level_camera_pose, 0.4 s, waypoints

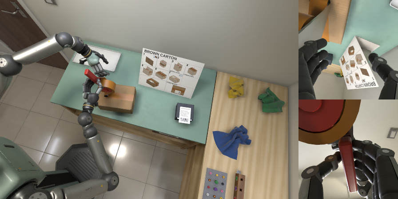R -321 909 451, 12 1 99, -97 19 11, 16, tips 0 -18 144, 23 14 146, 0 15 146, -23 16 147. L -281 954 564, 45 88 -11, 1 12 99, 78, tips 0 49 145, 23 -47 147, 0 -47 147, -23 -47 147. Base. Camera 1224, 0 94 35, 100 0 0
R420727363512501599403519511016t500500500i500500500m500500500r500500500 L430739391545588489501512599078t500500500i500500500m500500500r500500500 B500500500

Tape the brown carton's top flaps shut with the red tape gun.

R407729365512502599403523511001t500531484i500487495m500482492r500479491 L430738392545588490500512599079
